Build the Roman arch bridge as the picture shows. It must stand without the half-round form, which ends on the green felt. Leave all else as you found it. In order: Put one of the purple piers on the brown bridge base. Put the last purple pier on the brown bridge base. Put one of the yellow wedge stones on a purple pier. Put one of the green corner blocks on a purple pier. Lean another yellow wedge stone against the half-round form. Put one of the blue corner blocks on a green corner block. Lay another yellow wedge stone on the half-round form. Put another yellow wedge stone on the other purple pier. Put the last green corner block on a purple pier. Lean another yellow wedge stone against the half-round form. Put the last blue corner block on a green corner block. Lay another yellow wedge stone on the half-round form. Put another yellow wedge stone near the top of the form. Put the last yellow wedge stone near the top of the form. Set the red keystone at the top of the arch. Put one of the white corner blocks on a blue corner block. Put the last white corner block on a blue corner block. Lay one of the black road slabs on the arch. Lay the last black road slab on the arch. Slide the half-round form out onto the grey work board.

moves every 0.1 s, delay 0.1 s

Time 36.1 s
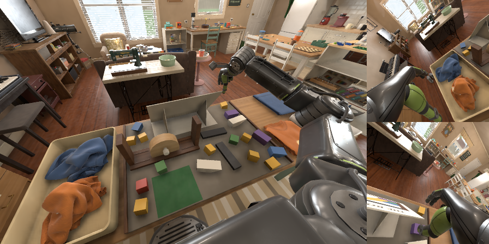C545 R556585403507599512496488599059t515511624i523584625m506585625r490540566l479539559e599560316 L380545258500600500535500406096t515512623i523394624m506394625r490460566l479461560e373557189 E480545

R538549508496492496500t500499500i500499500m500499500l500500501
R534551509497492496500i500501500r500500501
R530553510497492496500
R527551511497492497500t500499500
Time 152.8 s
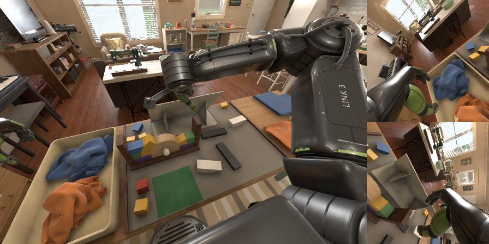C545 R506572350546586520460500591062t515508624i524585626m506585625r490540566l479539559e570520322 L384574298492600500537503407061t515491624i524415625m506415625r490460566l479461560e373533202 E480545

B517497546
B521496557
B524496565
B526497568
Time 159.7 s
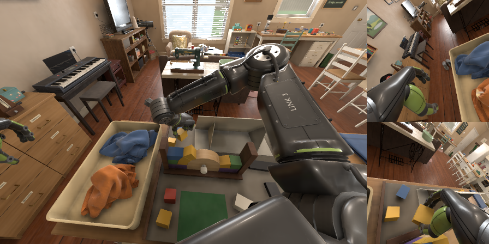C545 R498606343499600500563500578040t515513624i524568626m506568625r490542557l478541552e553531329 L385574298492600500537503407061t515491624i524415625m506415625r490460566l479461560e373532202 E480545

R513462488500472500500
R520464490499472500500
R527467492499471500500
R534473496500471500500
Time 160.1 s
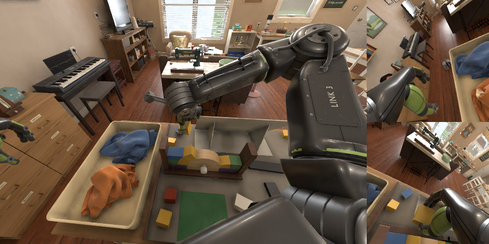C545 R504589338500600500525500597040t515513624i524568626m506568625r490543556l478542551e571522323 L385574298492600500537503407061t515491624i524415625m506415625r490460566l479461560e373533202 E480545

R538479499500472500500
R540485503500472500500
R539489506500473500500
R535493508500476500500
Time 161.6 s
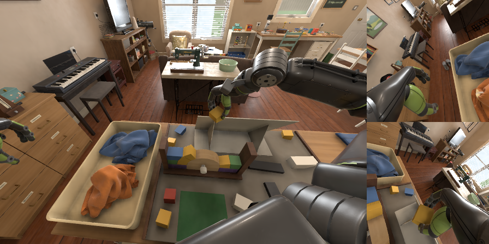C545 R533576343500600500450500587040t515513624i524568626m506568625r490543556l478542551e616543296 L384574298491600500537503407061t515491624i524415625m506415625r490460566l479461560e372532202 E480545

hold
R500501499
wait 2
B499498499
B495490496
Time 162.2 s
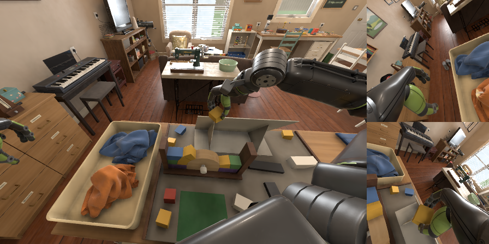C545 R533576343500600500450500587040t515513624i524568626m506568625r490543556l478542551e616543296 L384574298491600500537503407061t515491624i524415625m506415625r490460566l479461560e373532202 E480545

B490480491
B485470486
B481461482
B477453479
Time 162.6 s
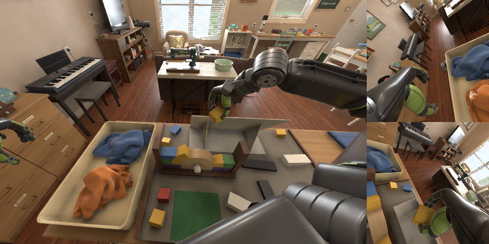C545 R534576343501600500450500587040t515513624i524568626m506568625r490543556l478542551e619543296 L385574298492600500537503407061t515491624i524415625m506415625r490460566l479461560e375532202 E480545

B474447477
L500501499 B472444475
B471442474
B471442474
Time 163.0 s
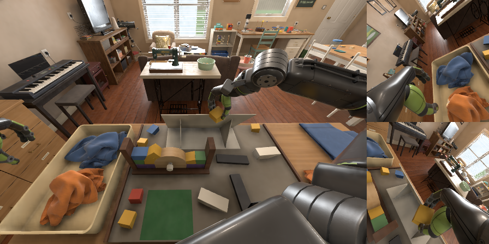C545 R533576342500600500450500587040t515513624i524568626m506568625r490543556l478542551e621543294 L385574298491600500537503407061t515491624i524415625m506415625r490460566l479461560e376533203 E480545

B472445475
B474449476
B477455479
B481462483
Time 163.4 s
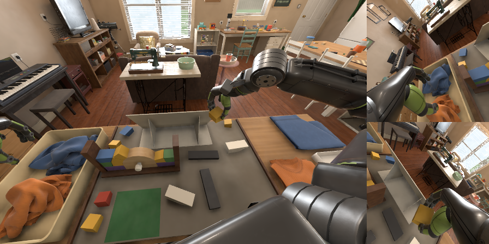C545 R532576343500600500450500587040t515513624i524568626m506568625r490543556l478542551e615543296 L384574298491600500537503407061t515491624i524415625m506415625r490460566l479461560e371532202 E480545

B485471487
B490481491
Ri498489497m500492498 B496491496
hold
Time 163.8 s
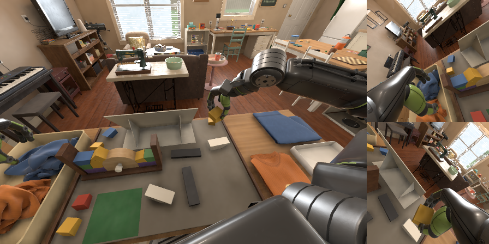C545 R532576343500600500450500587040t515513624i524568626m506568625r490543556l478542551e614543297 L384573298491600500537503407061t515491624i524415625m506415625r490460566l479461560e370533202 E480545

hold
hold
hold
hold
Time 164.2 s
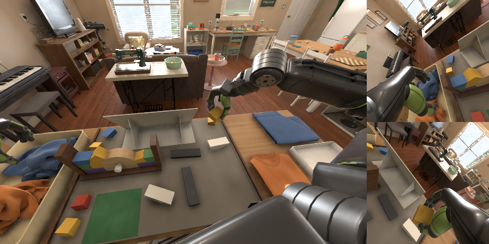C545 R533576343501600500450500587040t515513624i524568626m506568626r490543556l478542551e617543296 L384574298492600500537503407061t515491624i524415625m506415625r490460566l479461560e373533202 E480545

hold
hold
hold
R491501498500501499500
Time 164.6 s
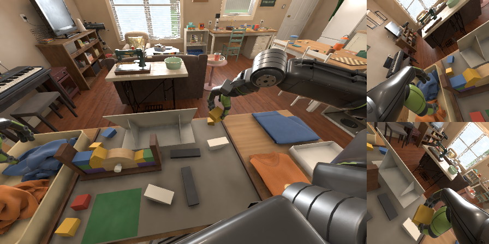C545 R532576343500600500450500587040t515513624i524568626m506568626r490543556l478542551e616543296 L384574298491600500537503407061t515491624i524415625m506415625r490460566l479461560e372532202 E480545

R480502495501502498500
R466502493502503497500
R453503491502505496500
R444503490503506495500e441459540
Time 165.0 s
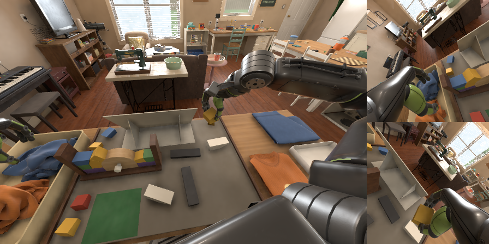C545 R522577341504600502454500589040t515513624i524568626m506568626r490543556l478542551e604533308 L384574298491600500537503407061t515491624i524415625m506415625r490460566l479461560e372532202 E480545

R441504489503506495500e430460536
R441505488503506495500e424465529
R441506488502506495500e419472521
R441508487502506495500e418480514
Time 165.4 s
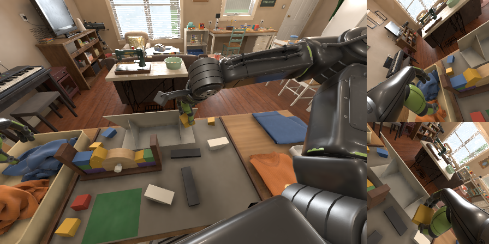C545 R497578336512599505462500593040t515513624i524568626m506568626r490543556l478542551e571518321 L385574298491600500537503407061t515491624i524415625m506415625r490460566l479461560e373532202 E480545

R442511487502506495500e418489507
R443514487502506495500e421496500
R445518487502506495500e424503494
R448525487502506495500e428510490
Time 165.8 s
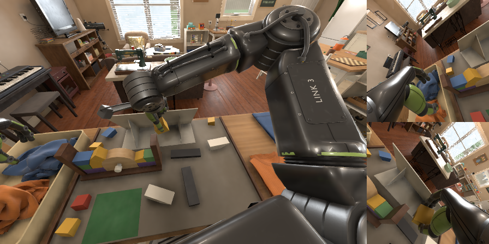C545 R474582332520598506470501595040t515513624i524568626m506568626r490543556l478542551e545516323 L385574298491600500537503407061t515491624i524415625m506415625r490460566l479461560e373532202 E480545

R453532488502506495500e434525491
R461540489502506495500e445548498
R470546489501505496500e456561500
R481545491501504496500e469556498
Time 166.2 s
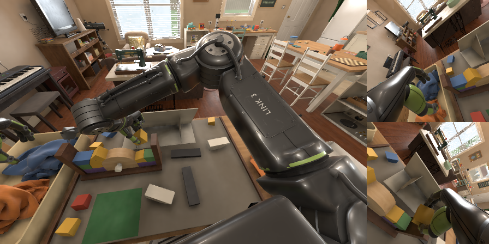C545 R452598326530595505481501598040t515513624i524568626m506568626r490543556l478542551e512536320 L385574298492600500537503407061t515491624i524415625m506415625r490460566l479461560e373532202 E480545

R490538493501504497500e479546496
R496528495e490535498
R499519497e497526500
R501509499
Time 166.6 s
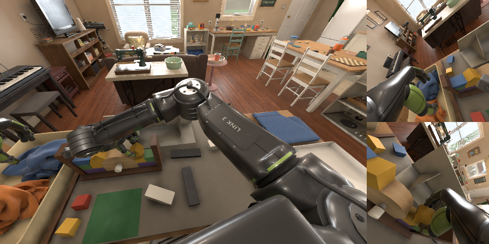C545 R447612324534594504486501599040t515513624i524568626m506568626r490543556l478542551e507550319 L385574298492600500537503407061t515491624i524415625m506415625r490460566l479461560e373532202 E480545

R501503500
hold
hold
hold
hold
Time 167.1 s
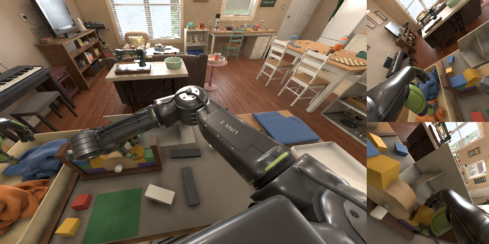C545 R447614324534594505485500599040t515513624i524568626m506568626r490543556l478542551e507554319 L385574298492600500537503407061t515491624i524415625m506415625r490460566l479461560e373532202 E480545

R502500499
R503500500
hold
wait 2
R500504500
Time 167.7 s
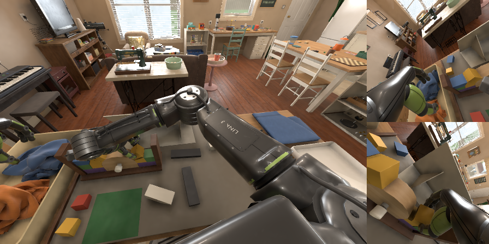C545 R447614324534594505485500599040t515513624i524568626m506568626r490543556l478542551e507554319 L385574298492600500537503407061t515491624i524415625m506415625r490460566l479461560e373532202 E480545

R499508501500501500500e497509498 Le500500500
R499509501e497513498
R499509501e497511498
R500507501501500500500e500509499
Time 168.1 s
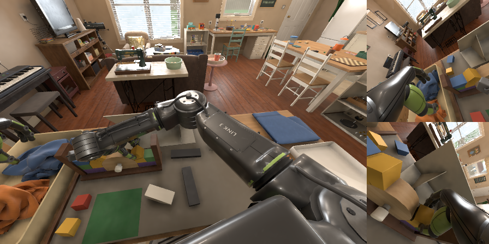C545 R447617325534594504486501599040t515513624i524568626m506568626r490543556l478542551e506558319 L385574298492600500537503407061t515491624i524415625m506415625r490460566l479461560e373532202 E480545

R501504500e499506499
Re499503499
R501502499
hold
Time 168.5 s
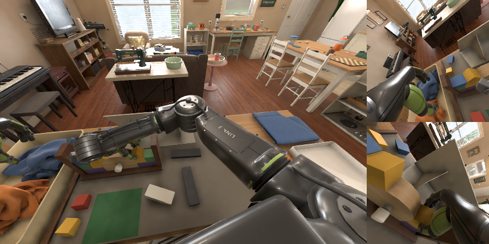C545 R446619325534594505486500599040t515513624i524568626m506568626r490543556l478542551e506562319 L385574298491600500537503407061t515491624i524415625m506415625r490460566l479461560e373533202 E480545

hold
Rt501515498i499492498m500494498
Rt500505500i500497500m500498500
Rt500499500i500501500m500501500
Rt500497500i500503500m500503500
Rt500495500i500505500m500505500
Rt500489499i500518499m500517499r500498504l500498504
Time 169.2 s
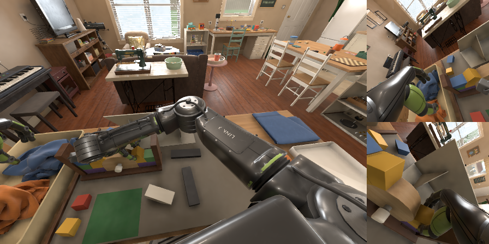C545 R446619325534594505486500599045t515510624i524570626m507570626r490543556l478542551e506562319 L385574298492600500537503407061t515491624i524415625m506415625r490460566l479461560e373533202 E480545

Rt500494500i500515499m500515499r500499503l500499503
Rt500501500i500509499m500509499r500498506l501498505
R502499500t500505500m500502500r500499504l501500503
R502492500r500500504l500500503
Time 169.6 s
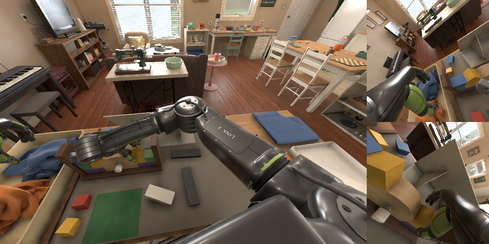C545 R446619325534594505486500599065t515505624i524585625m507585625r490541561l478540556e506562319 L385574298492600500537503407061t515491624i524415625m506415625r490460566l479461560e373533202 E480545

R502482500r500500502l500500502
R503468500500499502500r500500502
R506457500500497503500r500500502l501500501e511472507 Le501499500
R519454504499495505500r500500502l501500501e526462514
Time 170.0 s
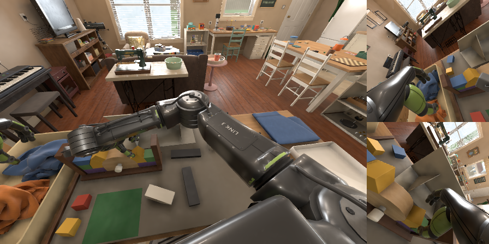C545 R447608325532595505485500599063t515508624i524585625m507586625r490541564l478539558e508558320 L385574298492600500537503407061t515491624i524415625m506415625r490460566l479461560e373533202 E480545

R534458508498493506500r500499501e543454518
R546467512498492507500r500499501e557448516
R554477514498492507500e569461514
R557482514497492507500l500500501e576480511
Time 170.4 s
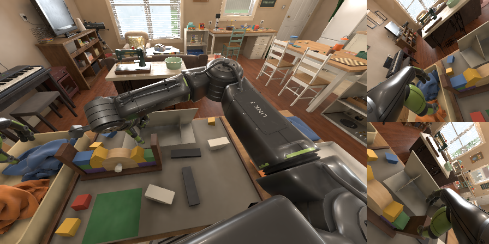C545 R462591329522597507474499597063t515508624i524585625m507586625r490540566l479539559e526539327 L385574298492600500537503407061t515491624i524415625m506415625r490460566l479461560e373532202 E480545

R556484514497492507500e577492505
R556484515497492507500
R555484514497492506500
R555485514497492506500e577513483
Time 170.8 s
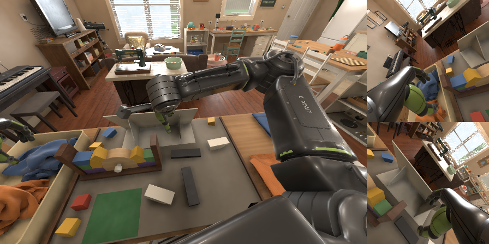C545 R485584335511599505462500593063t515508624i524585625m507586625r490540566l479539560e560535330 L385574298492600500537503407061t515491624i524415625m506415625r490460566l479461560e373532202 E480545

R553486514497492506500
R546488512497494505500
R537490510497495504500
R526493507498496503500
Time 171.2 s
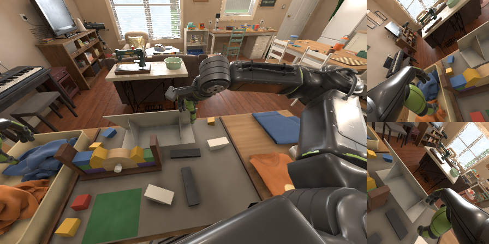C545 R505578341502600501452500588063t515508624i524585625m507586625r490540566l479539560e590541321 L384574298491600500537503407061t515491624i524415625m506415625r490460566l479461560e372533202 E480545

R516496504499498502500
R508499502
hold
hold
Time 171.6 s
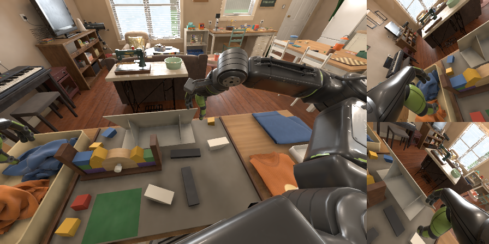C545 R512576343500600500450500586063t515508624i524585625m507586625r490540566l479539560e600544315 L384574298491600500537503407061t515491624i524415625m506415625r490460566l479461560e372532202 E480545

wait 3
L500500499
L496500497501498500500
L491499495502495499500
L486499493502493499500
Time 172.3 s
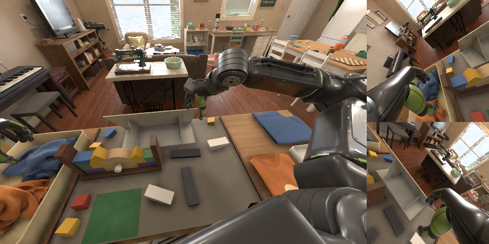C545 R512576343500600500450500587063t515508624i524585625m507586625r490540566l479539560e600544315 L384574298492600500538503408061t515491624i524415625m506415625r490460566l479461560e372533201 E480545

L482499492503491498500e501506490
L480499490504488497500e501508488
L478499489505487497500e500514488
L476502489505486497500e499518488
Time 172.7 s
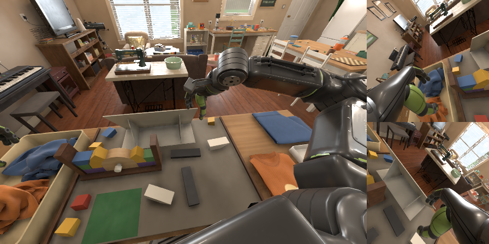C545 R512576343500600500450500587063t515508624i524585625m507586625r490540566l479539560e600543315 L376573294495600504551506414061t515491624i524415625m506415625r490460566l479461560e372538197 E480545

L476505489505485495500e500518491
L478506491505485494500e499522493
L481508493505485494500e498526497
L484510496506486493500e500523499
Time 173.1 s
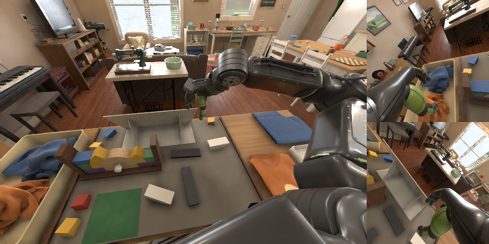C545 R512576343500600500450500587063t515508624i524585625m507586625r490540566l479539560e600544315 L364575290501599513571508430061t515491624i524415625m506415625r490460566l479461560e372552192 E480545

L488512500506487493500
L493510506506488493500e499494501
L498511511505490493500
L501509515505491493500
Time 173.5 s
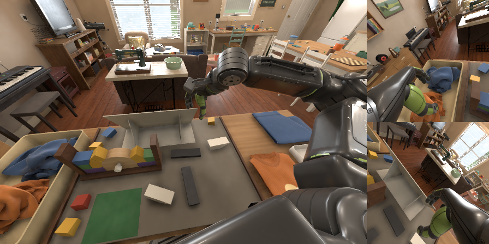C545 R512576343500600500450500587063t515508624i524585625m507586625r490540566l479539560e600543315 L360579291509597522583505444061t515491624i524415625m506415625r490460566l479461560e372555192 E480545

L505508519504492494500
L509504522504494495500
L512500524504495496500
L514497524504496497500
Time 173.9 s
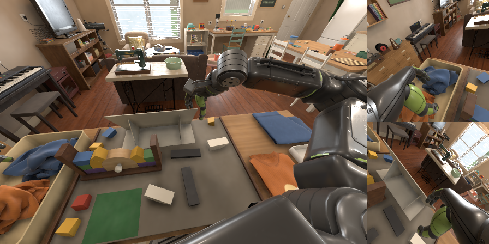C545 R512577343500600500450500587063t515508624i524585625m507586625r490540566l479539560e600544315 L362582300515595529589500454061t515491624i524415625m506415625r490460566l479461560e372539197 E480545

L514495524504497498500
L514494522503497499500
L513493519502498500500
L512492517502499501500
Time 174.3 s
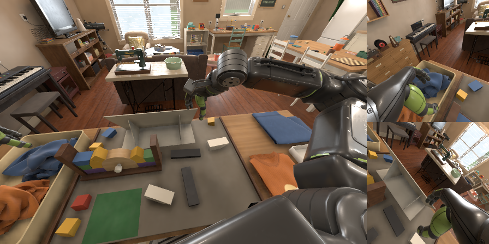C545 R512577343500600500450500587063t515508624i524585625m507586625r490540566l479539560e600544315 L368580311516592534591499459061t515491624i524415625m506415625r490460566l479461560e374527208 E480545

L511493513502499501500
L508495509502499500500
L505496506
L503498502
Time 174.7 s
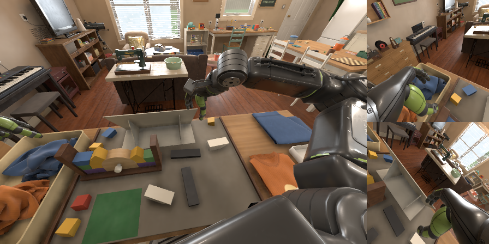C545 R512577343500600500450500587063t515508624i524585625m507586625r490540566l479539560e600544314 L372577318515592537592501460061t515491624i524415625m506415625r490460566l479461560e375521214 E480545

hold
hold
hold
hold
Le505490501
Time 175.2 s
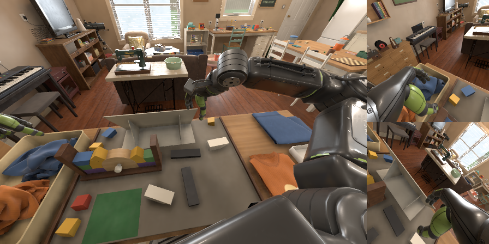C545 R512577343500600500450500587063t515508624i524585625m507586625r490540566l479539560e600544315 L373577319515592537592501460061t515491624i524415625m506415625r490460566l479461560e376521215 E480545

Le508484503
L500500499e507486501
L496500495502500498500e499502491
L490499488504501495500e492517478
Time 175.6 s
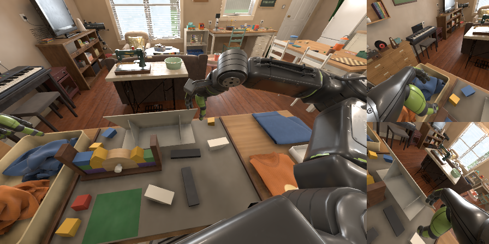C545 R512577343500600500450500587063t515508624i524585625m507586625r490540566l479539560e600544315 L373577319515592537592501460061t515491624i524415625m506415625r490460566l479461560e378516216 E480545

L482497479507501492500e488532463
L476495473509501489500e488546455
L476496472510502489500e490558458
L479495475510502491500e493569469
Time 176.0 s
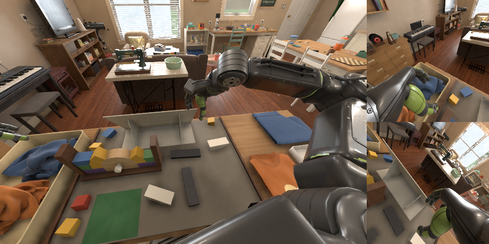C545 R512577343500600500450500587063t515508624i524585625m507586625r490540566l479539560e600544314 L365574311526585546591494459061t515491624i524415625m506415625r490460566l479461560e373530201 E480545

Re498498501 L483493478509501493500e497582483
L486492480510500494500e504589496
L488491479511500495500e510574503
L487490477511499497500e512551502
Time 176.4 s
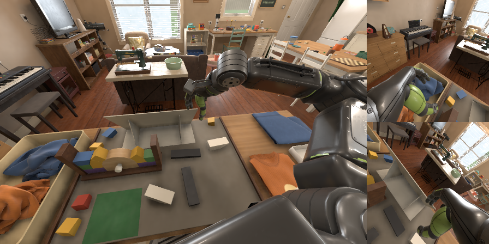C545 R512577343500600500450500587063t515508624i524585625m507586625r490540566l479539560e600544315 L357570301536573558589490456061t515491624i524415625m506415625r490460566l479461560e373567193 E480545

L491486478513496501500
L498486483513494505500
L511490499510492510500
L522498516505492513500
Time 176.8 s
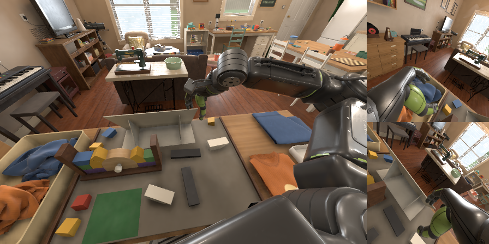C545 R512576343500600500450500587063t515508624i524585625m507586625r490540566l479539560e600544315 L353564293530560574592502461061t515491624i524415625m506415625r490460566l479461560e380589193 E480545

L528508531500494513500
L528515538496495510500
L524519535495496507500e483468518
L518519529495498505500e490490528
